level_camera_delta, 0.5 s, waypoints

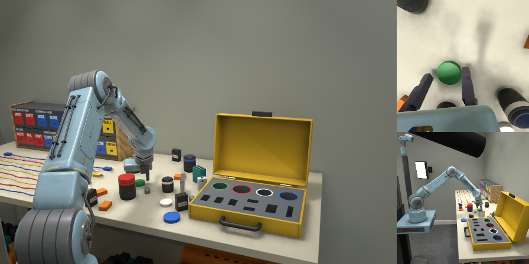R -215 517 1178, -4 94 34, 99 0 13, 60. Base. Camera 544, -1 27 96, 100 2 0

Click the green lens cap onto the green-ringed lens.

R497510499 B500500500
